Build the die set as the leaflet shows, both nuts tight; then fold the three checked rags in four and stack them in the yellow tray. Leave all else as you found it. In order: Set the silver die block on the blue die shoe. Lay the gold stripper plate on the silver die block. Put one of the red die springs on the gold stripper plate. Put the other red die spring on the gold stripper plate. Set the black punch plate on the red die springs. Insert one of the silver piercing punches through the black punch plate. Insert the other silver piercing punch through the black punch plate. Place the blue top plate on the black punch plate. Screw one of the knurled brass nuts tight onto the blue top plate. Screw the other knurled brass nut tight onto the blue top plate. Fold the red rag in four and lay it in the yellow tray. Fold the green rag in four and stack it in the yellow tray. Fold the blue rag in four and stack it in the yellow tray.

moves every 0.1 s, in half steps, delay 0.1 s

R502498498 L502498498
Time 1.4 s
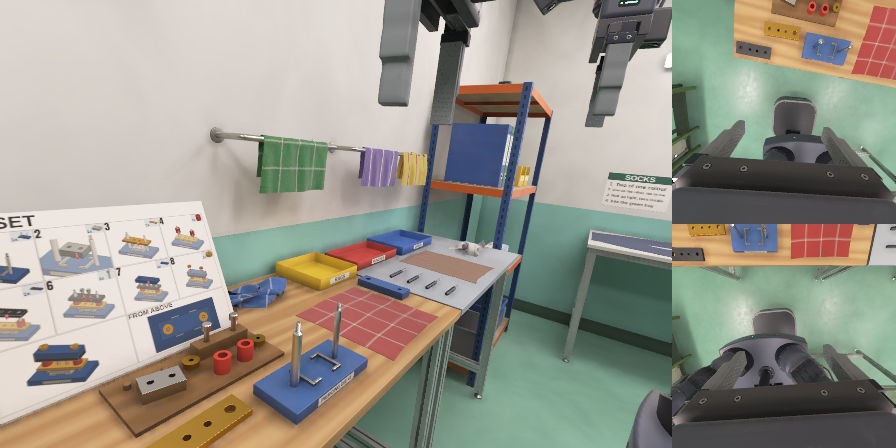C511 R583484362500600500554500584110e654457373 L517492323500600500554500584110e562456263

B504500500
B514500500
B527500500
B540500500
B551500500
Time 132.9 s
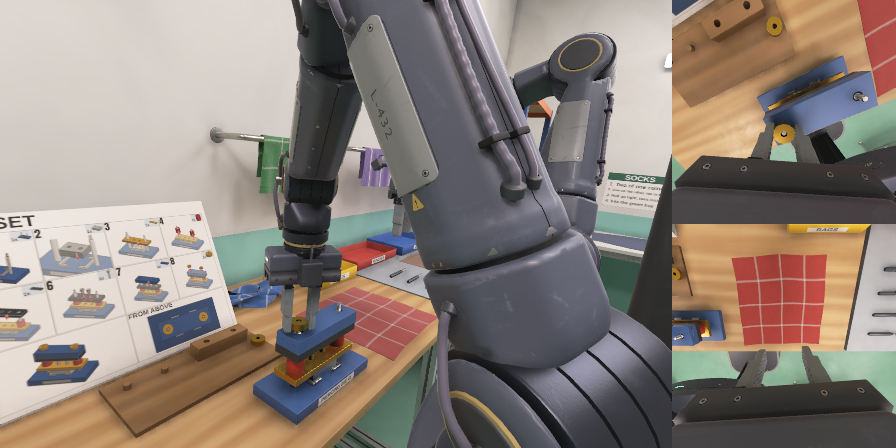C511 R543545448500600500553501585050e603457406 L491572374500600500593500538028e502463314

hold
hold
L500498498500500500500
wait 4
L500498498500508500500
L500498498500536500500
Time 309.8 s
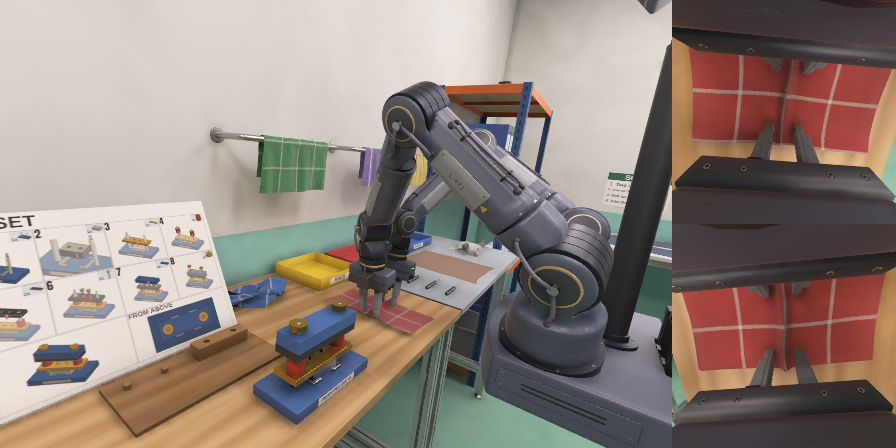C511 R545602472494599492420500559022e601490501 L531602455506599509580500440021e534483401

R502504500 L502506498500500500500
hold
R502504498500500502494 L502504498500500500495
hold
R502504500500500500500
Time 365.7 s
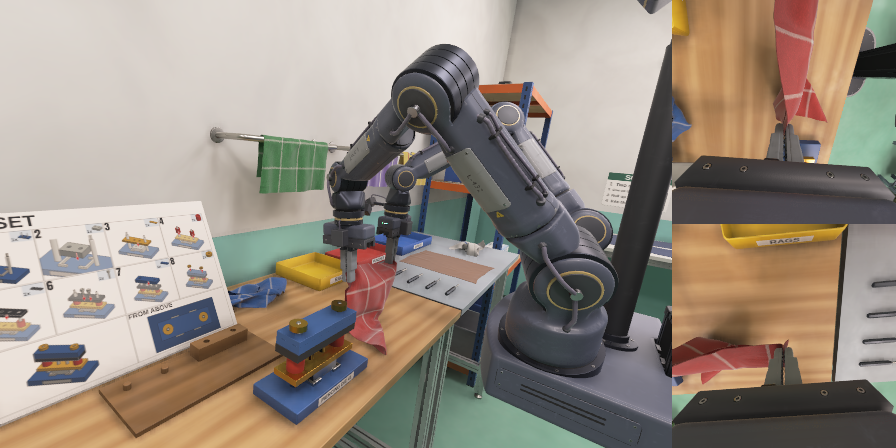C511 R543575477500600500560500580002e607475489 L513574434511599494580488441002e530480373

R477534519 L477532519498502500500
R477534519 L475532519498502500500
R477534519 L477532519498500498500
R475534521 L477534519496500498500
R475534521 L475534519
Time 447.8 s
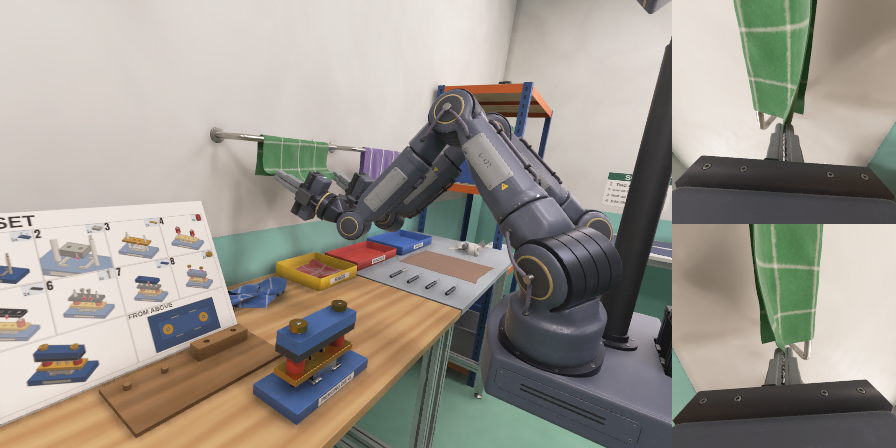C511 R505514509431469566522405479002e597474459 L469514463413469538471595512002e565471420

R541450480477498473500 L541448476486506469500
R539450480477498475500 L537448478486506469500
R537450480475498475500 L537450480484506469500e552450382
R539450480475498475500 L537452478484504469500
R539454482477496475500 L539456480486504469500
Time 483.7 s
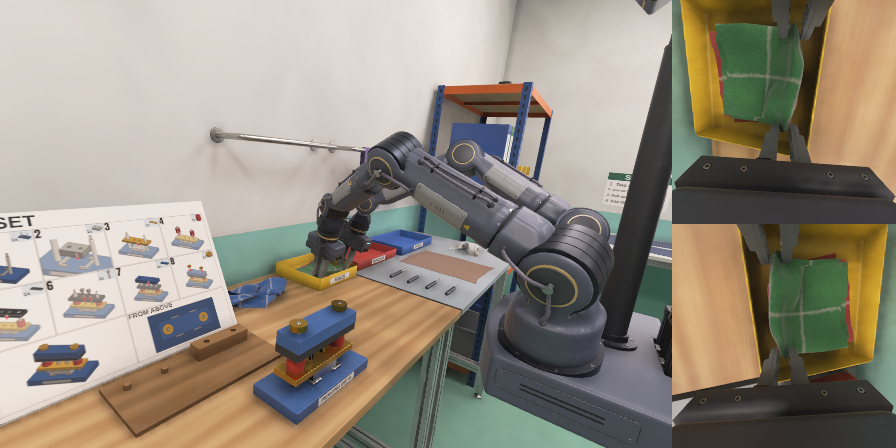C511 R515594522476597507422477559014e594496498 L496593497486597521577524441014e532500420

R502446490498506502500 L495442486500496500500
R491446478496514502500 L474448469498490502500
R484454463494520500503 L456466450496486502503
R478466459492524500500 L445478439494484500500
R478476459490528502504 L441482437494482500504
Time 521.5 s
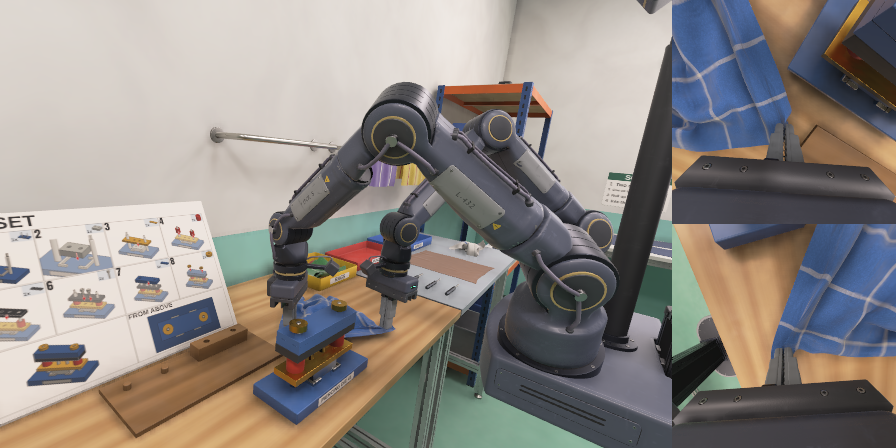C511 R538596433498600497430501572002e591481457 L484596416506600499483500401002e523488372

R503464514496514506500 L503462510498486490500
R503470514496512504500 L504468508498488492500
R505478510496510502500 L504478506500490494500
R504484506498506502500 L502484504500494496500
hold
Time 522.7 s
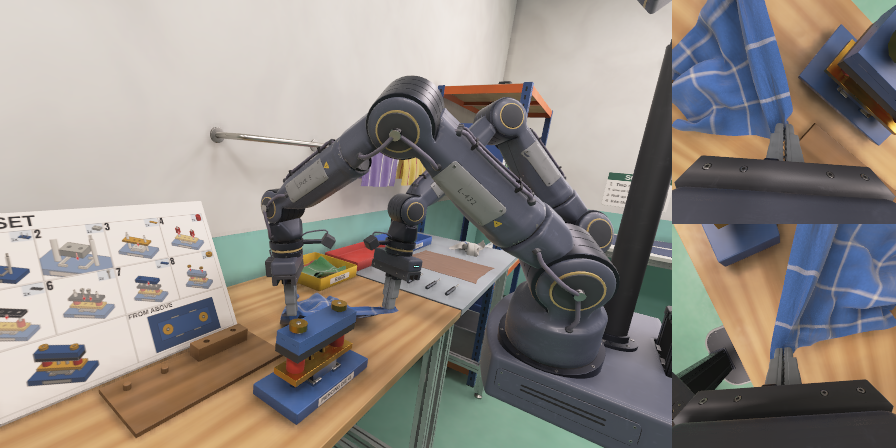C511 R539588436493600493439501579002e596475460 L485588418514599499495500400002e524487373

R503474516498508504500 L506478506500486498500
R505460522498512506500 L507464510500478498500
R507450526496514508500 L509458510500472496500
R508442532496514510500 L511452513500468496500
R508440536496514508500 L513448515502468494500
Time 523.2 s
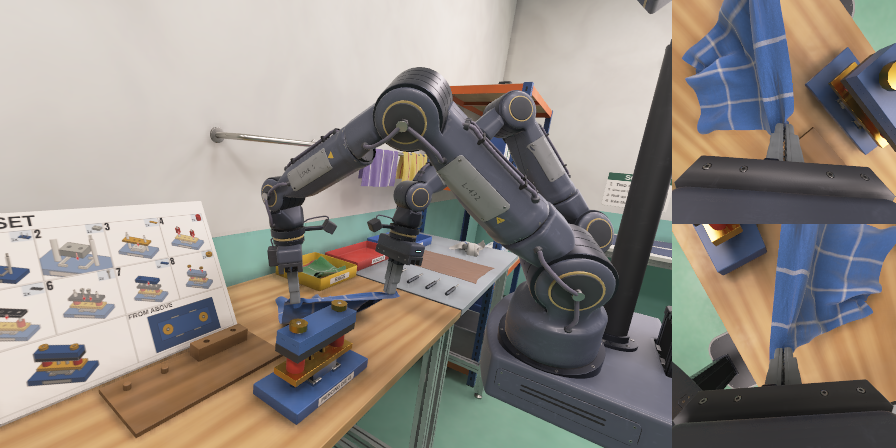C511 R539577442486599491447500585002e605468465 L486579420517599503516500401002e527483372

R510438539496512508500 L515444515502466494500
R512440539496508506500 L517440515500466494500
R516440539498502506500 L525432517500466496500
R520442539498496504500 L533430520502470496500
R522442539498492504500 L539430518502474496500
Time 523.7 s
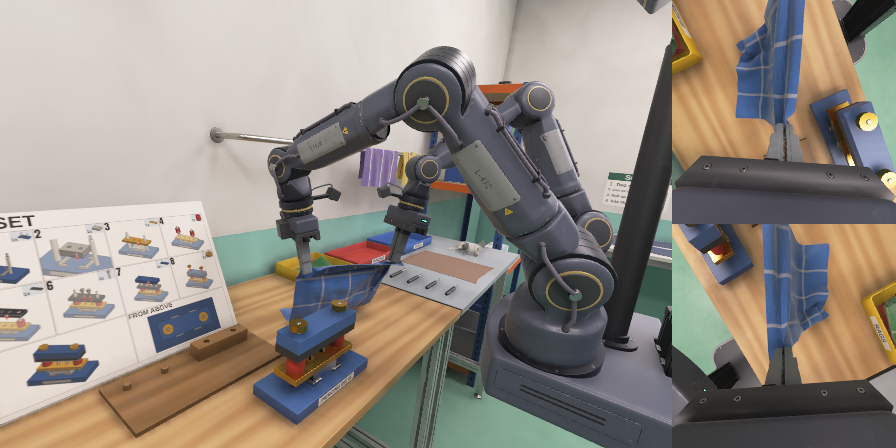C511 R542561452479597489452500587002e619462473 L492562425520597510545500411002e535475370

R524442539498488504500 L545430518502478496500
R524444539498486502500 L547432518502480496500
R524444537498484502500 L549434516502482496500
R526444539498484502500 L553438517502482496500
R532448538500484502500 L559442513502482496500
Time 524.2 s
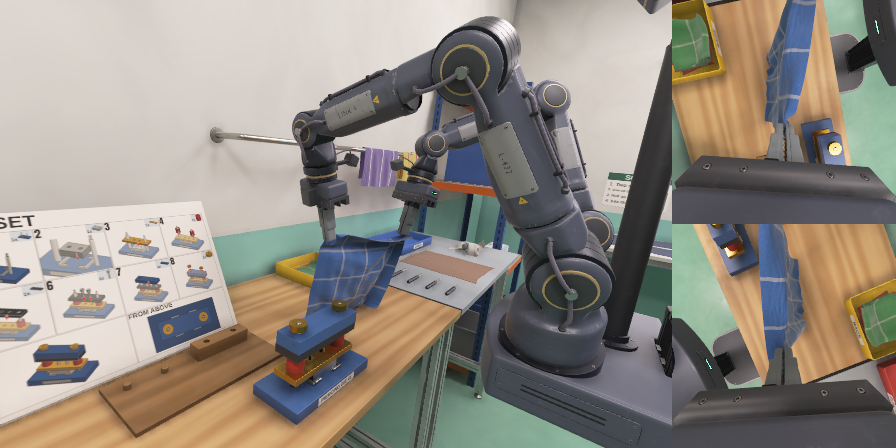C511 R548546463479596484440500580002e633459480 L504545430520597516561500421002e546467367

R536450536500484502500 L564448511502482498500
R542452536498482502500 L570452509502482498500
R546456534498482502500 L572458508500482498500
R550458533500482502500 L574464506500482498500
R555464529500482500500 L574470502500484498500
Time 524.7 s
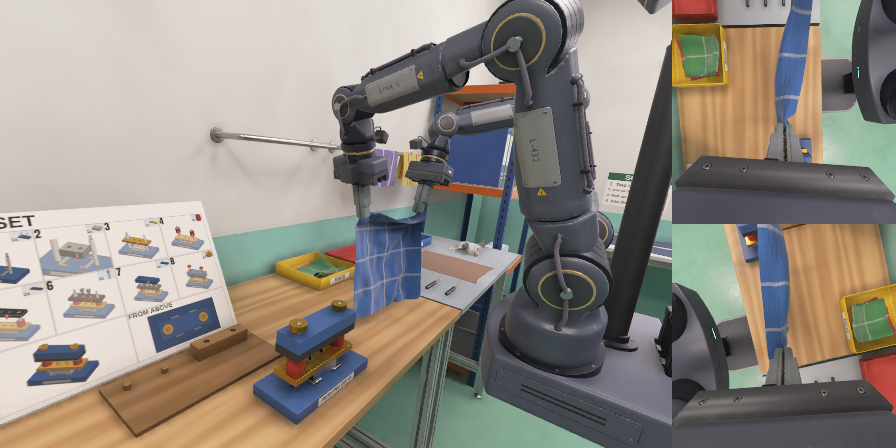C511 R560533473479596479428499569002e648457482 L522533432518596521574500433002e560460360

R559470523498482500500 L574474498502486498500
R555482513498486500500 L568484495502490498500
R552494503500490500500 L559496491500492500500
R538502498 L542502492
R524502497 L528502493500498498500
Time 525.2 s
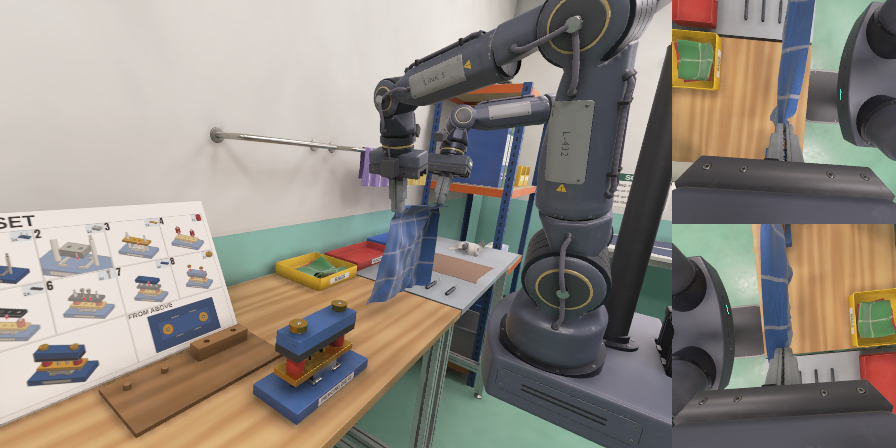C511 R574530476482595476421500561002e660457481 L539530431517596523580501439002e571458354

R512502497500498498500
L504500496
hold
hold
hold
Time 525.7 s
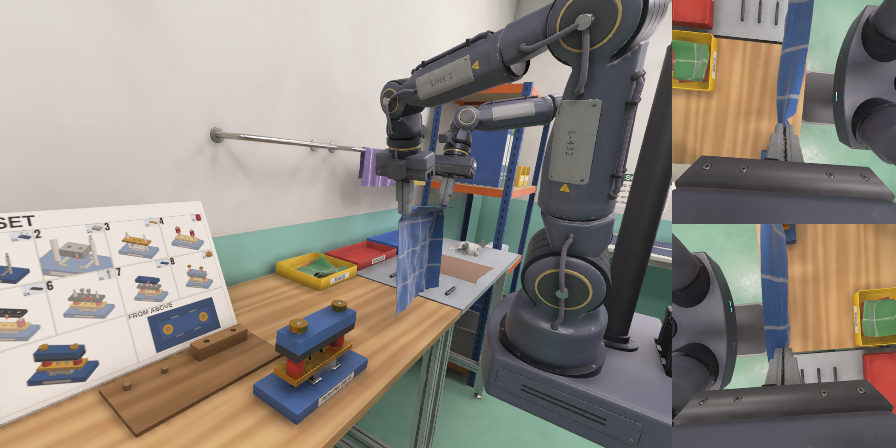C511 R574530476483596476420500560002e661457480 L540530431518596523580500440002e572458353

hold
hold
hold
hold
hold
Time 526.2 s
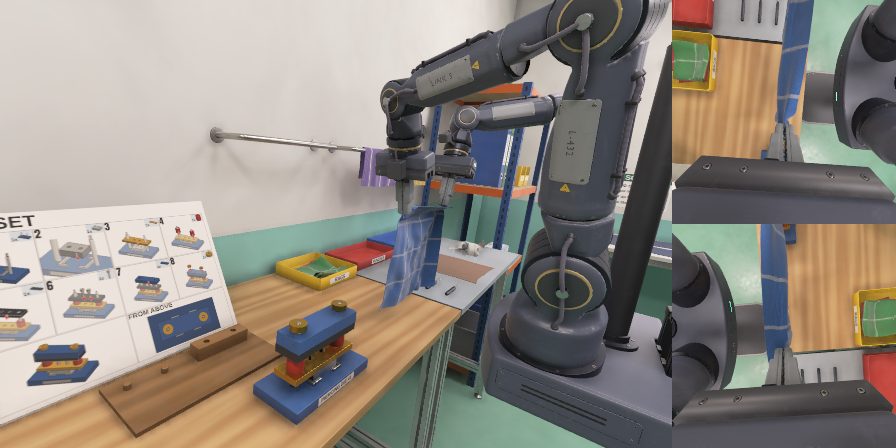C511 R574530476483596476420500560002e661457480 L540530431518596523580500440002e572458353

hold
hold
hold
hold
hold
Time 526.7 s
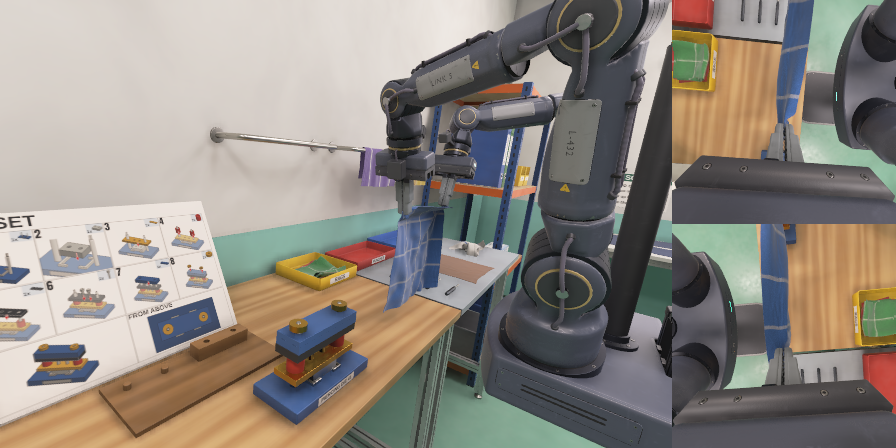C511 R574530476483596476420500560002e661457480 L540530431518596523580500440002e572458353

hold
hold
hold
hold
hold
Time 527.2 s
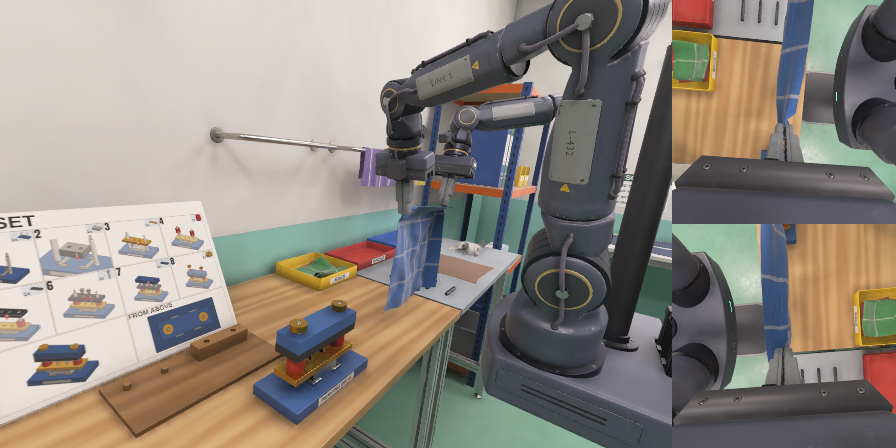C511 R574530476483596476420500560002e661457480 L540530431518596523580500440002e572458353

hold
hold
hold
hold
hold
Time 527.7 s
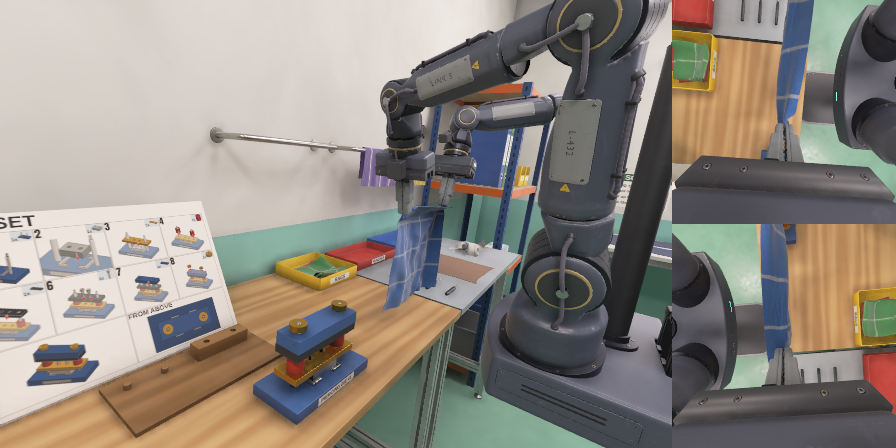C511 R574530476483596476420500560002e661457480 L540530431518596523580500440002e572458353

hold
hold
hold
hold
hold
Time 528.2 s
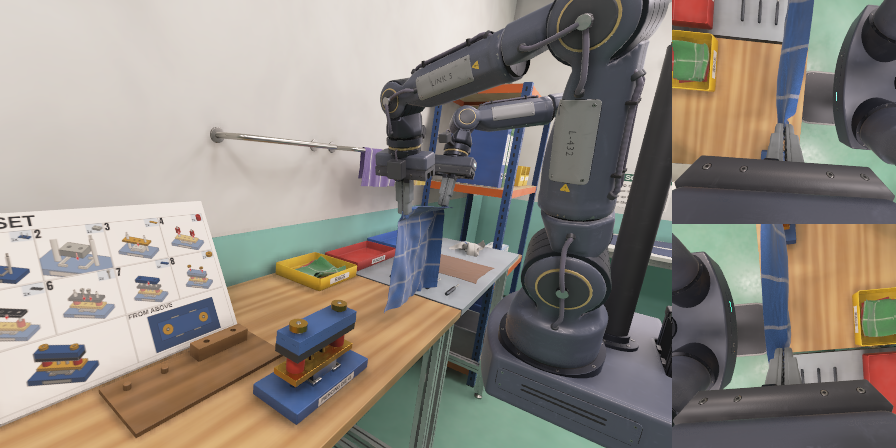C511 R574530476483596476420500560002e661457480 L540530431518596523580500440002e572458353

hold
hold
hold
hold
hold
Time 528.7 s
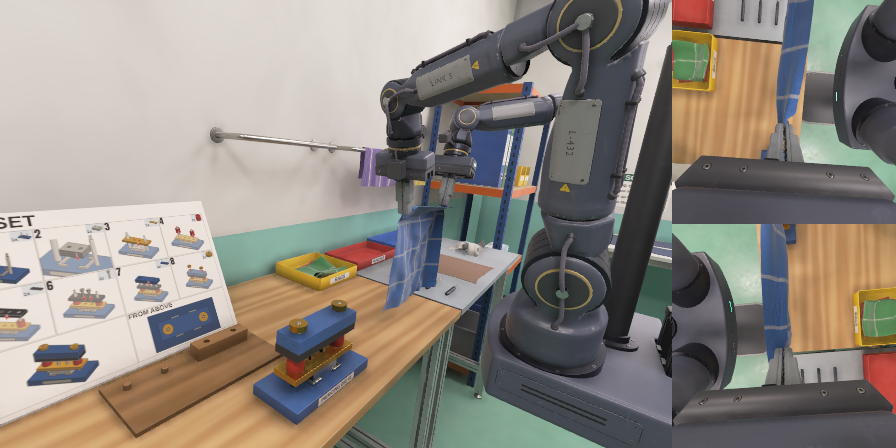C511 R574530476483596476420500560002e661457480 L540530431518596523580500440002e572458353

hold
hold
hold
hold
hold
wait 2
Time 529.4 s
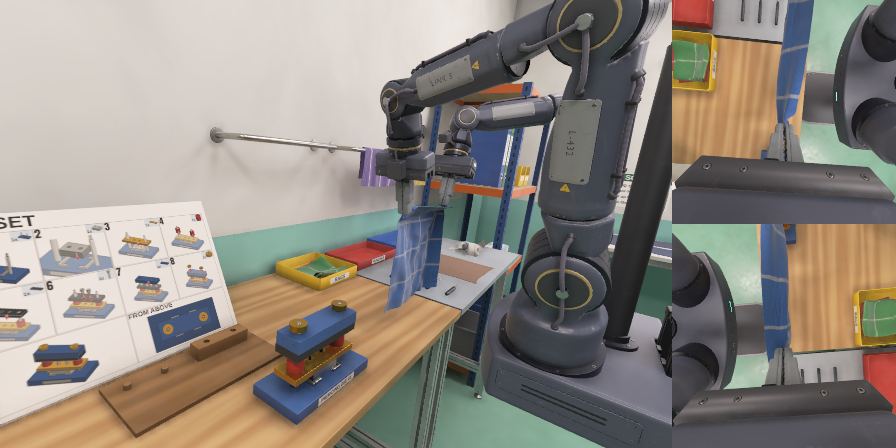C511 R574530476483596476420500560002e661457480 L540530431518596523580500440002e572458353

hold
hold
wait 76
R502510500502500500500 L500510498500498502500
R502524500 L500524496498498502500
R500538502504500498500 L496538498496500502500
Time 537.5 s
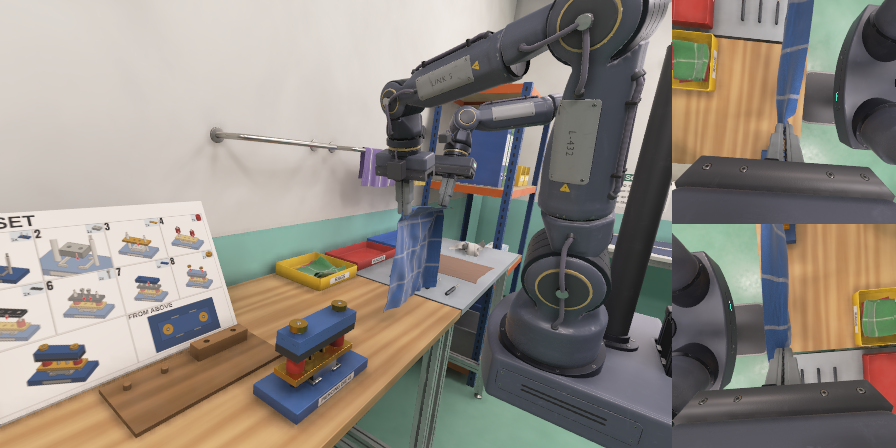C511 R574532476483596477420500560002e660457481 L540532430517596523580500440002e571458353

R494546506504500496500 L492548502496500502500
R483548513500500494500 L480546509494500500500
R471542523498500494500 L469540518494500496500
R462532532496500492500 L461532528494500494500
R460524534494500492500 L456526530492498494500
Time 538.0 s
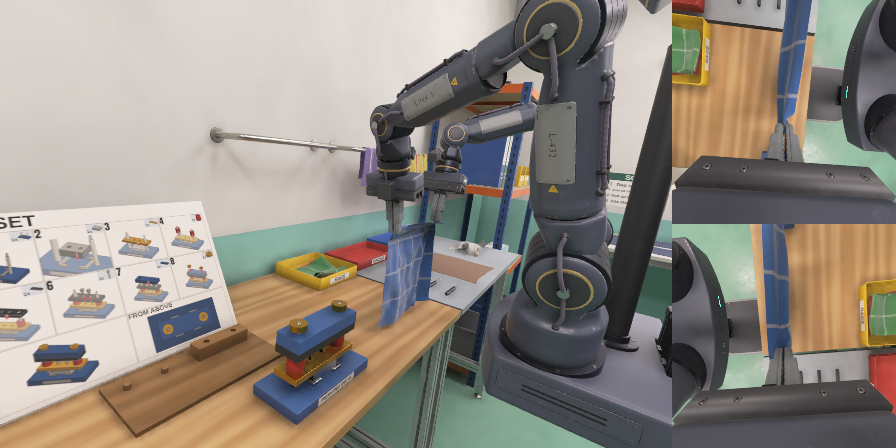C511 R569543479487597477420504560002e647458485 L535543434519596518580496440002e560460361

R460526532494500492500 L458526530492498494500
R460530532494500492500 L460530530494500492500
R462532530494500492500 L461532528494500494500
R464534530494500494500e437528519 L461534526494500494500
R464536530496500496500 L463536526496500496500
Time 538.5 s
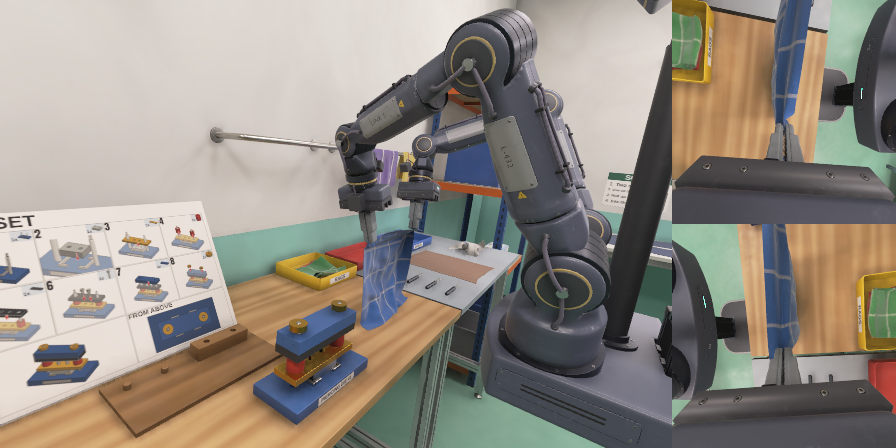C511 R558552488495596471421514560002e630465491 L523552442526596512579486441002e544467374

R465538528498498496500 L465538524498500498500
R467542528 L465542524498500498500
R469544528 L465544524
R469544526 L467546524500500502500
R471548527504500504500 L469546522502500506500
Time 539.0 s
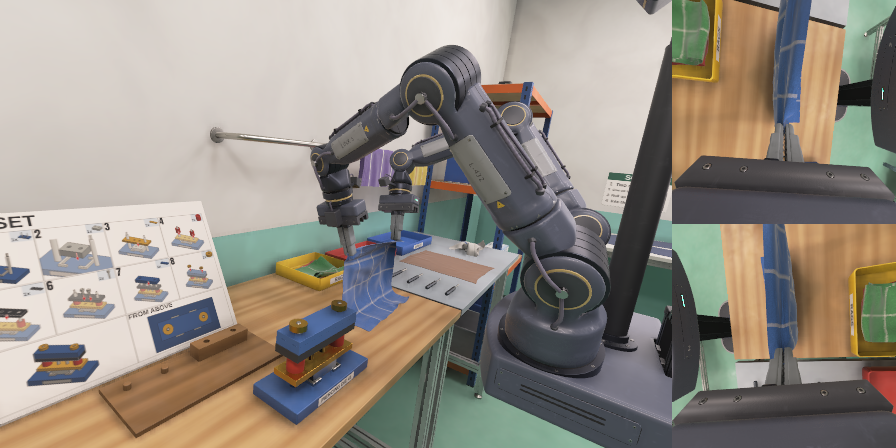C511 R548563496498595469421517559002e617474497 L513563450529595511579483441002e534477384

R473550525506502506500 L469548520506498508500
R475548523507500510500 L471548519507498510500
R477546519509500510500 L475546517507500512500
R483540517509500510500 L479540513507500512500
R487530513508500508500 L486528507507500510500
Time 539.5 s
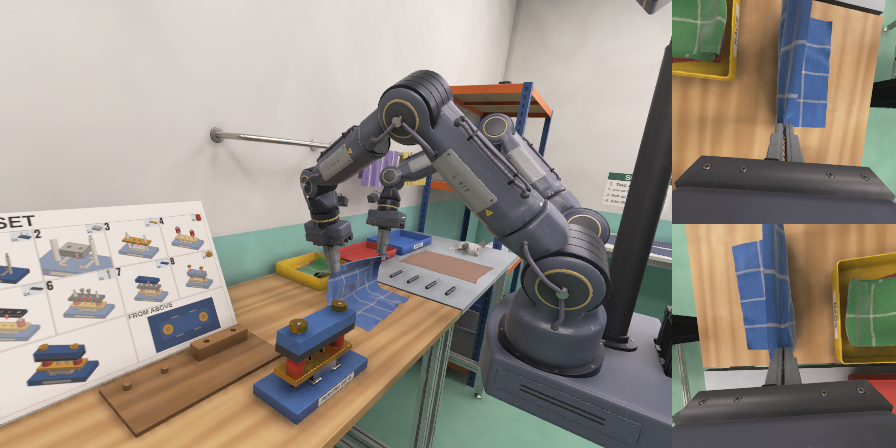C511 R540577501491596474420508560002e611480499 L505577455522596515580492440002e529483388

R494518508506500506500 L492518506506500506500
R498506504504500504500 L496508502
hold
hold
L500496496500500502500
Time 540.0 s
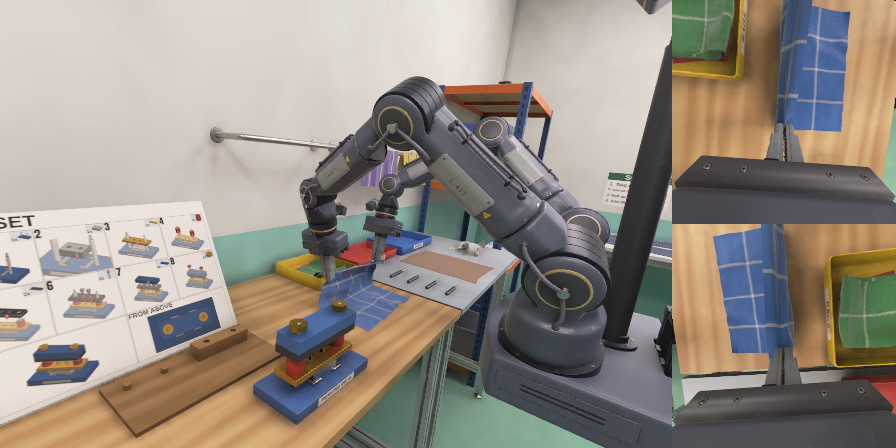C511 R538580503487596477420503560002e610481500 L503581457519596519580496440002e528484388

hold
hold
R506498498506498504500 L506498492502496506500
R508500494510496508500 L515500487505494512500
R513502489511494511500 L525502481507492516500
R517508487515492513500 L529506477509492518500
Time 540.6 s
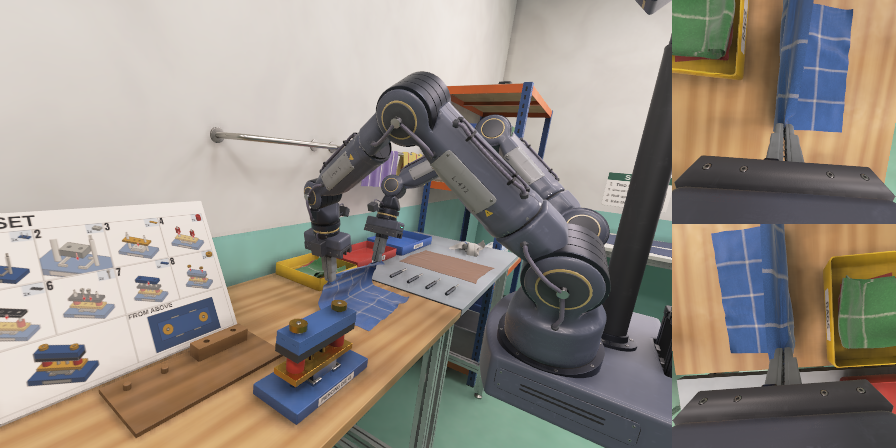C511 R539581502483597481419498559002e612478499 L505581455512597522581503442002e532479385

R521516483517492515500 L533514476507492518500
R525522479515492513500 L535520474505492516500
R525528481512494509500 L535524474503492514500
R525532481510494506500 L533528474503494512500
R525532483508496504500 L531530478502494510500
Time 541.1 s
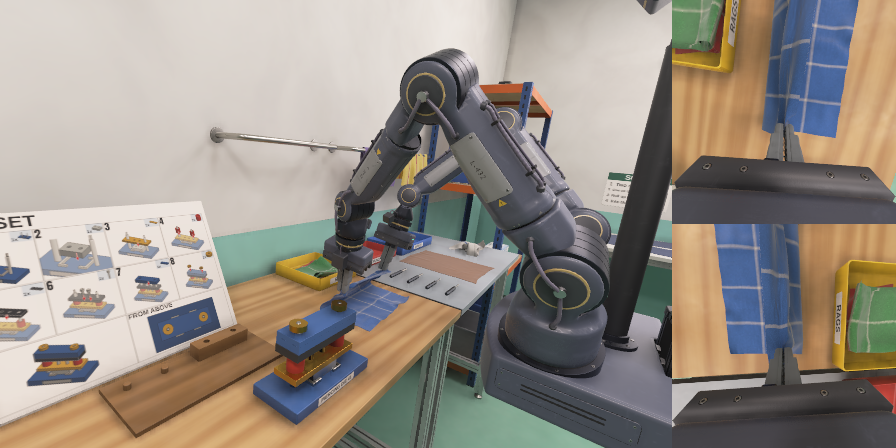C511 R545587497474596491416482552002e614475495 L514587449496596527584518449002e539473384

R525534483508498502500 L531534478498494506500
R521532487506498500500 L527534481496496504500
R517528487504498498500 L521530483
R512518493 L515520487498498502500
R510512493 L510514491
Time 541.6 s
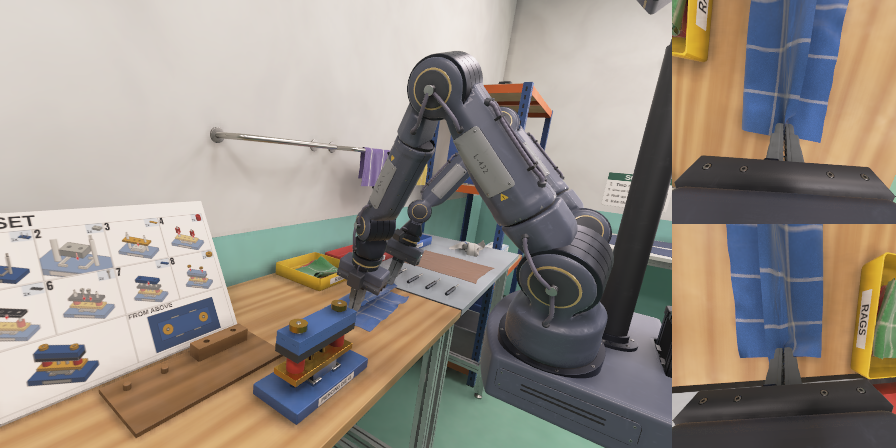C511 R550596493473596495415479549002e611475493 L521596444491596526585521451002e541472391

hold
L502500498
hold
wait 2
R502502500500500496500 L502502496496500500500
R502506498498500492500 L502506496494500496500
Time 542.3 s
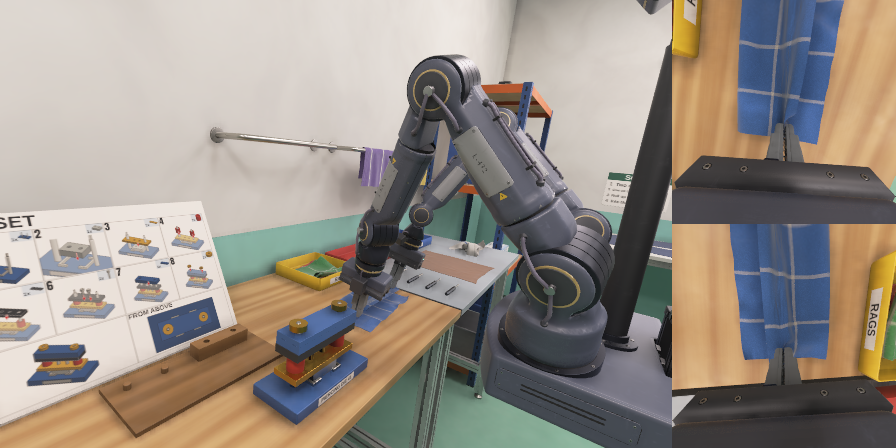C511 R550597493474596495415479549002e610476493 L522597443491596525585521452002e541472393

R500512496497500486500 L500512496490500492500
R500514494497500484500 L500514494489500489500
R500510496499500488500 L502512494490498492500
R502506498498500492500 L502506496494500494500
L502502498496500498500
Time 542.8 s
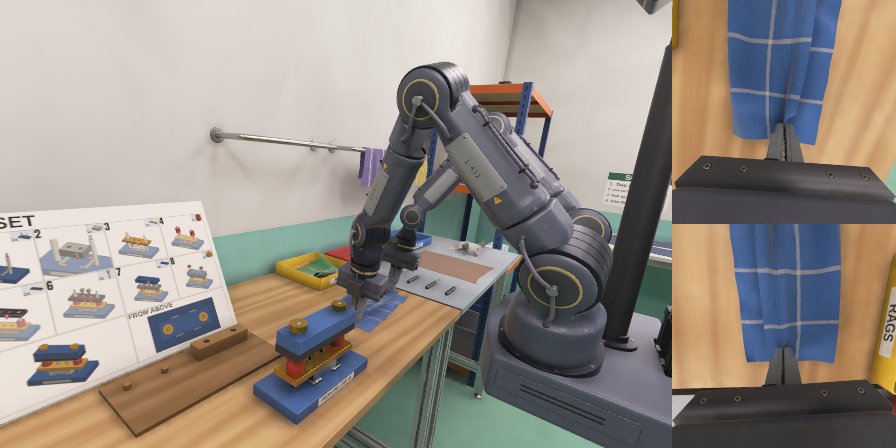C511 R550600492485599493414490550002e605479493 L522600442498599517586510451002e537476393

hold
hold
hold
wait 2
R502498500500500500510 L500498498500500500510
R502498498500500500509 L500498498500500500508
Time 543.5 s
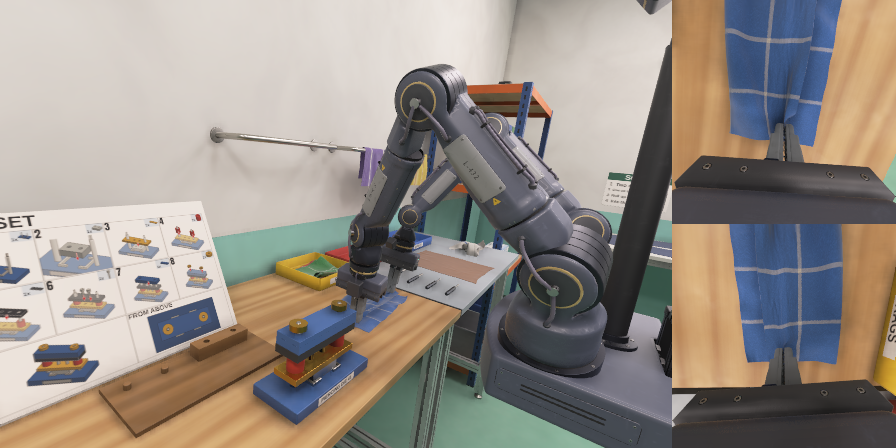C511 R550600492486599492414492550002e605479493 L522600442499599516586509450002e537476393

hold
hold
hold
hold
hold
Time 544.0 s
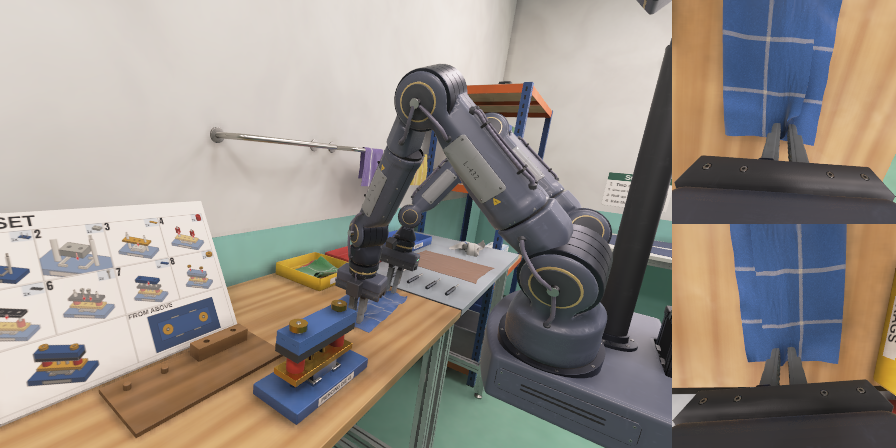C511 R550600492486599492414492550011e605479493 L522600442499599516586509450010e537476393

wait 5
R504500496502500500507 L506500496498500500507
R510500493502500498514 L512500495498500500514
R519498489 L518500491498500498500
R523498487500502496500 L523498487496500500500
R525500485502502496500 L525498485
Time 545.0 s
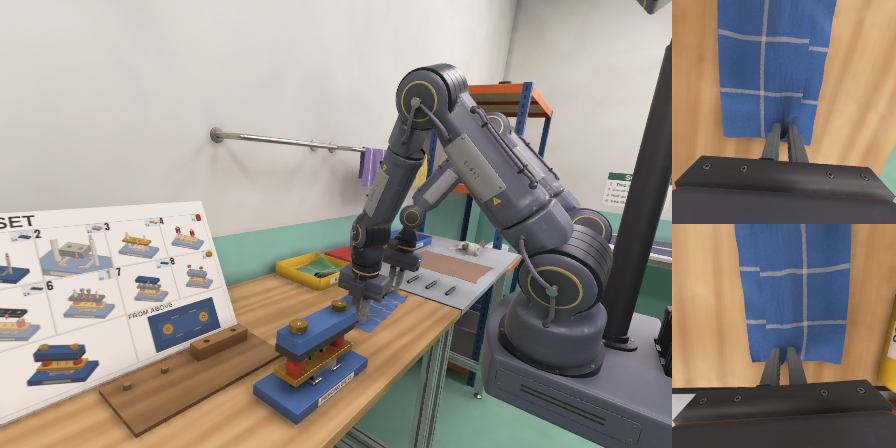C511 R553600490487599493414492550022e606478491 L524601441500599514586507450016e538475394

R525500485 L523498485
R517498489 L517500489498500500500
R510498495 L512500495
hold
L502498498
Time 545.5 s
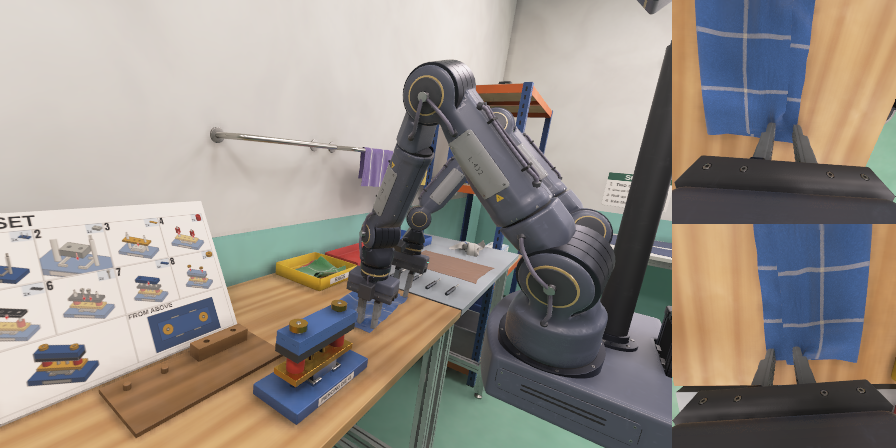C511 R557601488489599494414493550025e606476489 L529601438499599513586507450024e540474395

hold
R502498498
R500496498502498500500 L502496498
R498480500502494500500 L508480496500494502500
R492460500502488498504e516482491 L514462495498488502504
R484446501502480498500e518482493 L522450497498480500500
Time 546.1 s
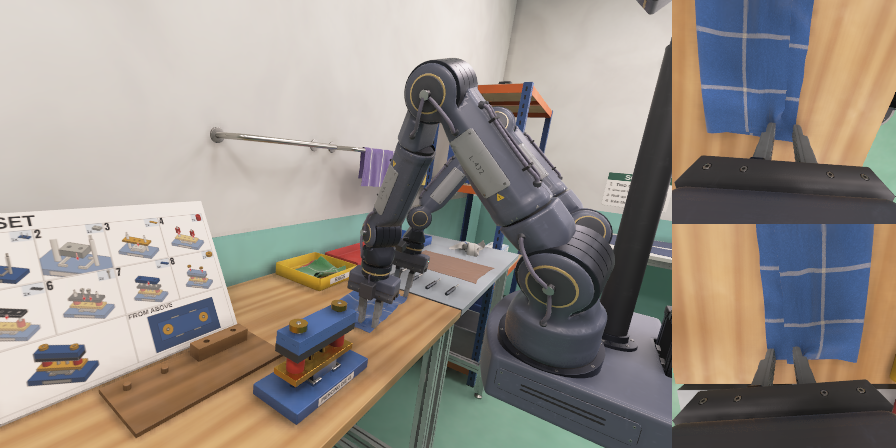C511 R556598488489599495412493548025e608474488 L529598438498599512588507453024e544471393

R474444501502474498506 L522446499498474500506
R464454502502468496500 L522454505498468498500
R458468502500466496508 L521468511498466498500
R454480502500464496500 L517478513498464496500
R452484504500464496500 L517480515498464496504
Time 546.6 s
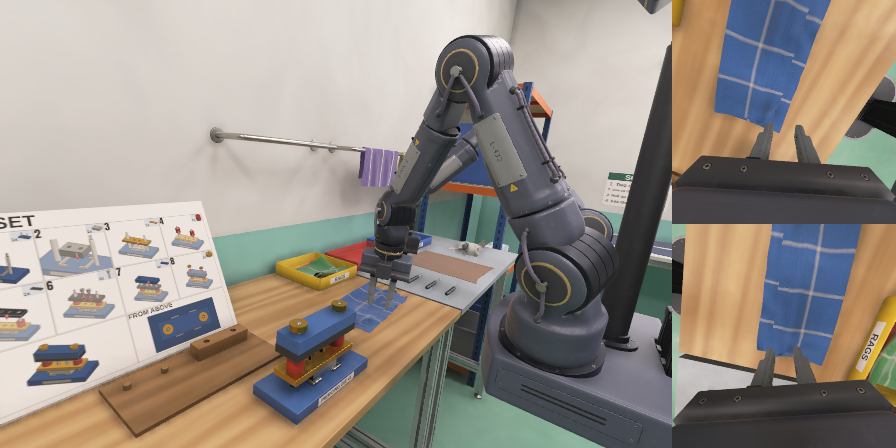C511 R547586488494600494402495522033e608475489 L535587439497599510597505478030e553464391

R454486502500464496500 L517484515498464496500
R454486502502464496503 L517488515498464496500
R456488500502464498500 L515492517500464498500
R460492496500464498500 L515494519500464498503
R466496492500464498500 L515494521500464498500
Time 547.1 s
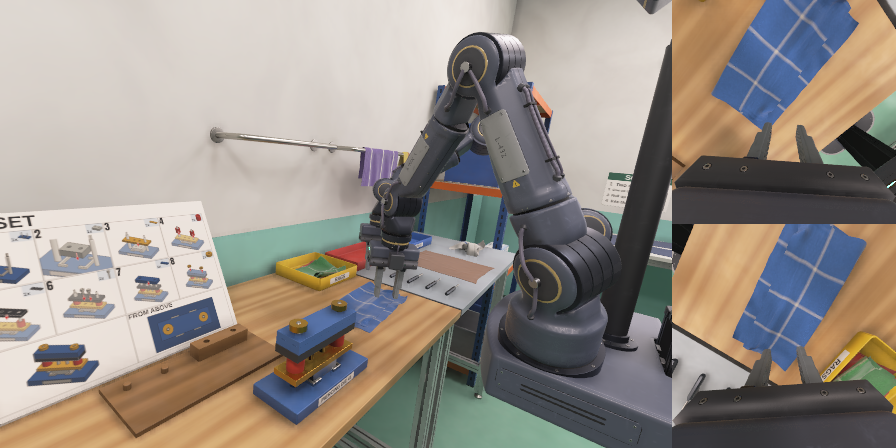C511 R534583488500600493401499487036e600483491 L539583443497600508599502512037e559462395

R470500491500464498503 L513496521500464498500
R473502485500464500500 L513500521500464498500
R475504485500464500500 L511502521500464498503
R477504481500464500500 L511504523500464500500
R481506481500464500503 L513506523500464500500
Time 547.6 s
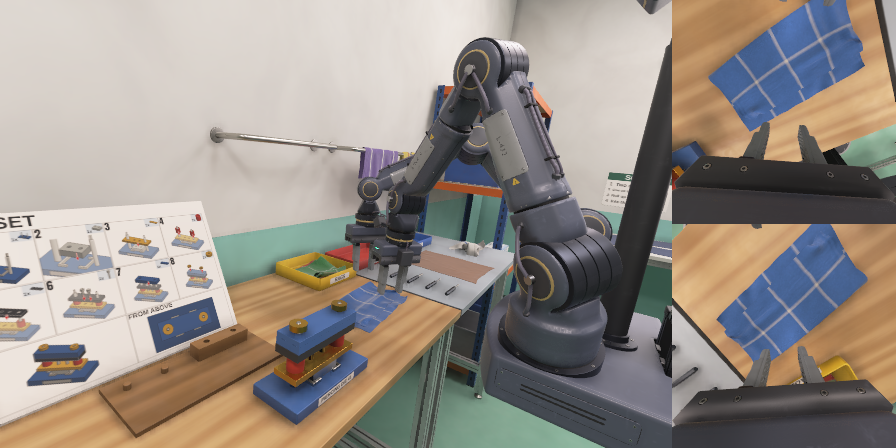C511 R526584485504600494411500455039e594490490 L542583449497600506589500545040e563463403

R483506479500464500500 L513506523500464500500
R483508479500464500500 L511508523500464500500
R483508479500464502500 L511508523500466500500
R483508479500466502500 L509508522502466500503
R485506481502470500500 L509506518502468500500
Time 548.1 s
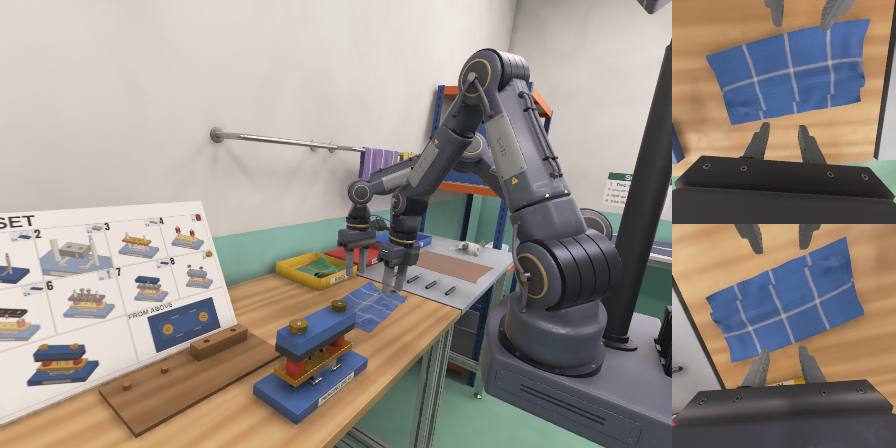C511 R521586480505600495431500427042e589495488 L544586456495600505569500572040e569465411

R487506481500474500503 L509506516500474500500
R493504488500480500500 L507504512500482500500
R496502494500488500500 L506502508500486500500
R498500496500494500500
hold
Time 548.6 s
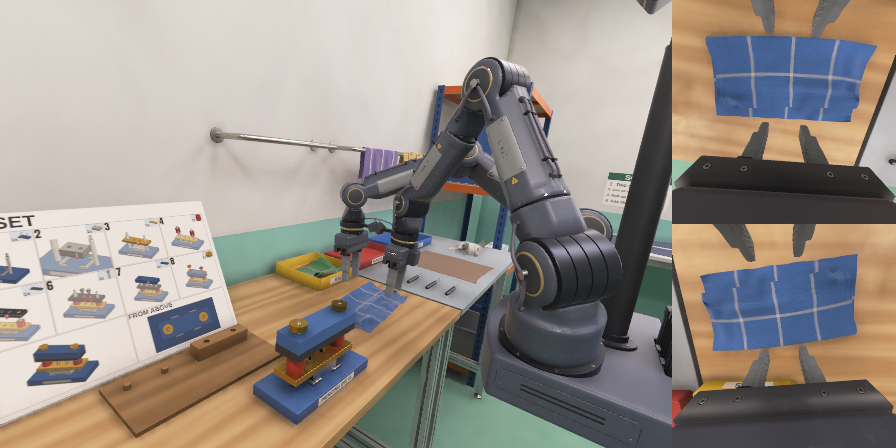C511 R518587477506600497446501416045e586498486 L546587459494600504553500585043e572466415

hold
hold
hold
L498504502500500500510
R502500498 L494510506500500500528
R500502498 L490514509498500498500
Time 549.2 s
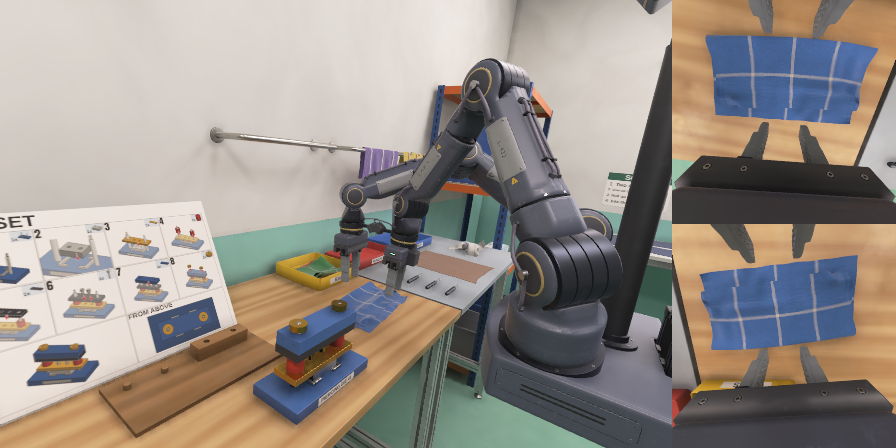C511 R518588477506600497447501416045e586498486 L545589460494600504553500585059e571467416

R500504498 L487518511498500498538
R500504500 L487522511498500498500
R502504500498500500500 L487524511498500496516
R502506498 L487526511
R500506498 L490528507498500498500
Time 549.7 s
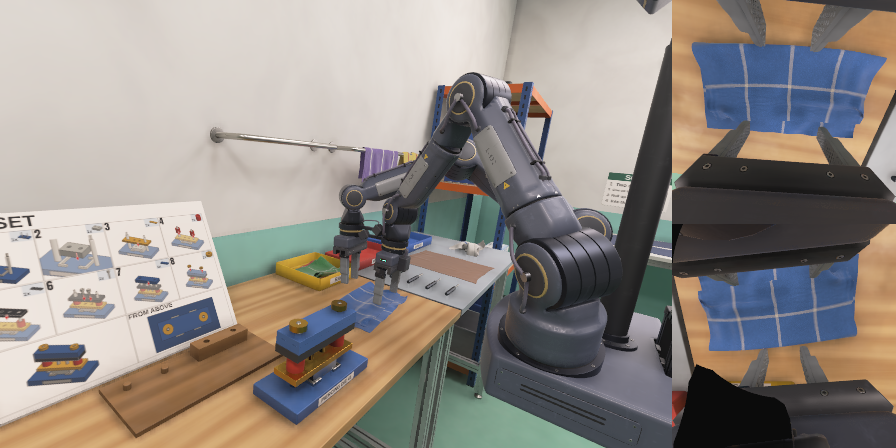C511 R518589476507600496447500415045e586499487 L541596464497600502554500584096e565473422

L492526504
R500502500 L496524504500500498500
L498516502
R502502498 L498510500
L500504500
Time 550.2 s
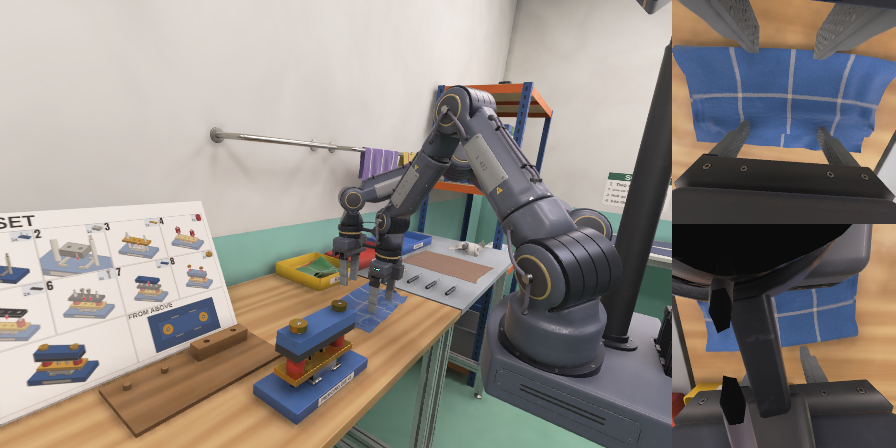C511 R518590476507600496447500415045e585499487 L539601465498600501553500585096e562477425

hold
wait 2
L502502500
L502506500
hold
L500502498
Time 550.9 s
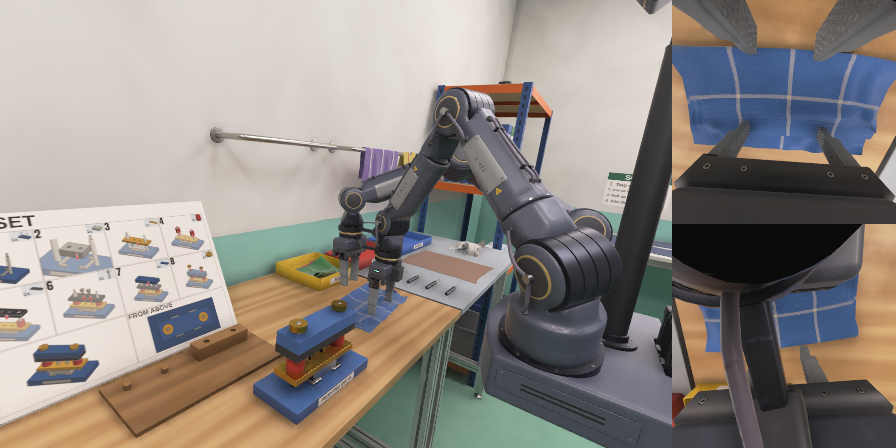C511 R518590476507600496447500415045e585499487 L539602465498600501553500584096e562478426

hold
hold
L504500496
L508500494
L510500495
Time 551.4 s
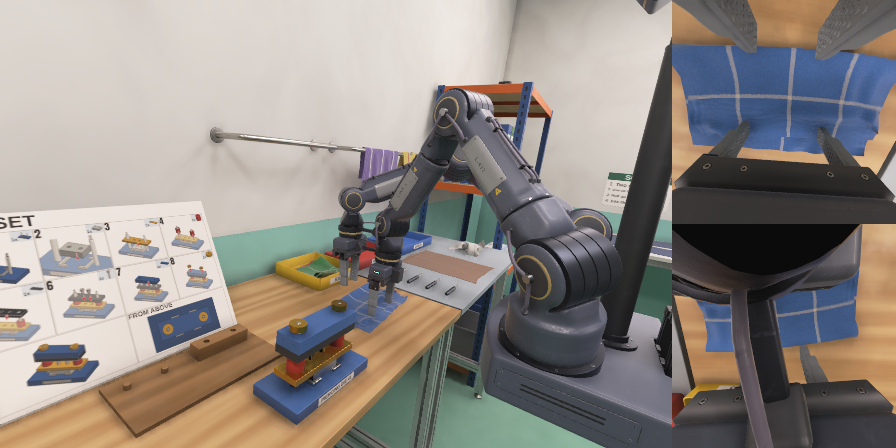C511 R518590476507600496447500415045e585499487 L540602464498600501553500585096e562478426

L510500495
L510500495
L510500495
L508500494
L508500492
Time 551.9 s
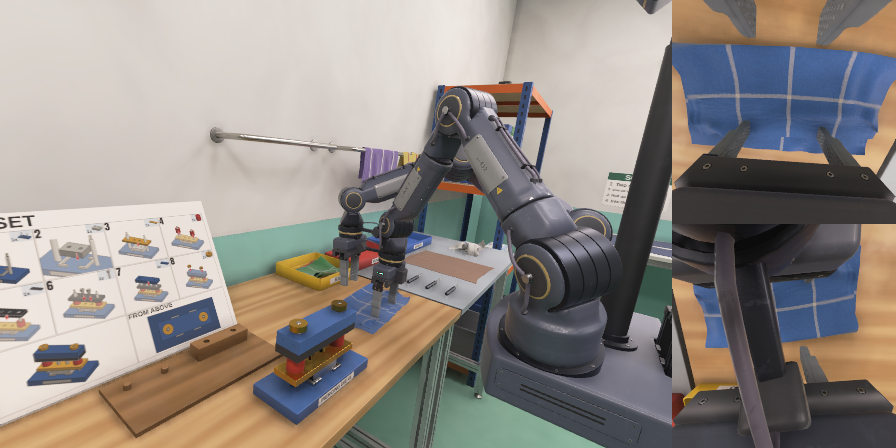C511 R518590476507600496447500415045e585500487 L542602463498600501554500584096e563477426

hold
L504500498
hold
hold
L502496498
L502494498500500500497
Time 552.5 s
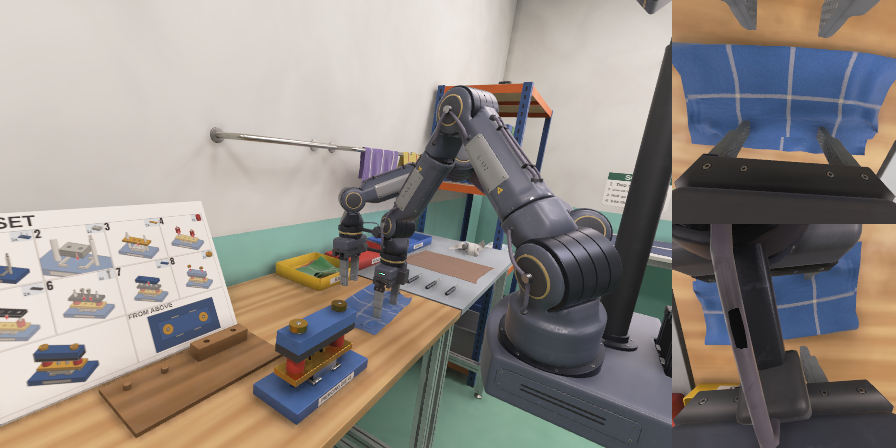C511 R518590476507600496447500415045e585500487 L543602462498600501553500584096e564476426

L502490500
L502486498500500500474
L502486494
L504486492500500502460
L506488492500500502470
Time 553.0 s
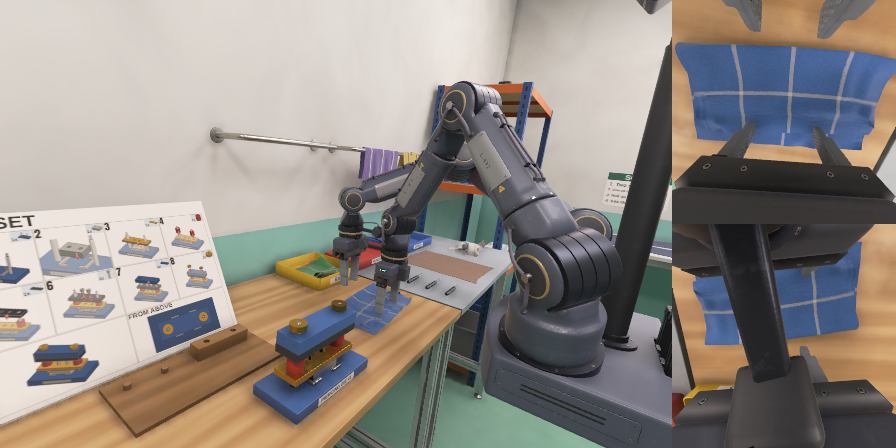C511 R518590476507600496447500415045e585499487 L543599462498600501553500585068e565474424

L506490492502500502476
L504494492
L502496494
hold
L502498498
